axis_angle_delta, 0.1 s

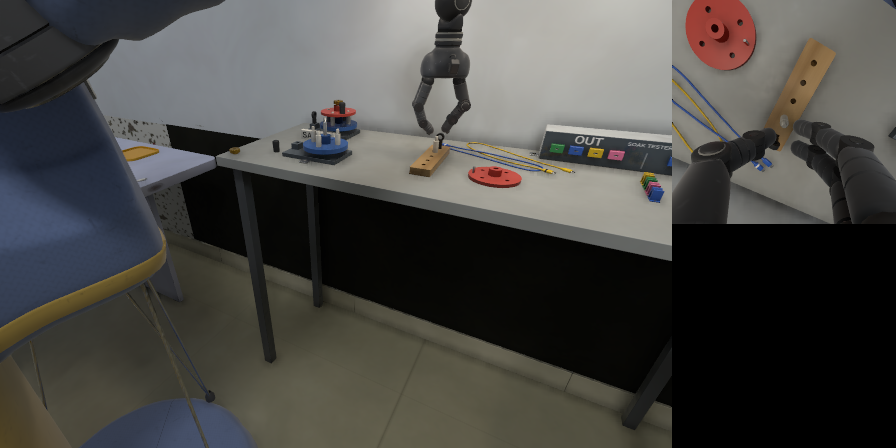R 853 -189 937, 0 0 -100, -64 77 0, 20, tips 0 -22 176, 15 21 178, -15 20 178. Base. Camera 34 -637 1152, 62 62 -48, 70 -71 -2

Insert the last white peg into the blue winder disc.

position: 0.1 0.0 -2.4; gripper: 2.0; thumb: 0.0 0.0 0.0; index: 0.0 0.0 0.0; middle: 0.0 0.0 0.0
base: 0.0 0.0 0.0
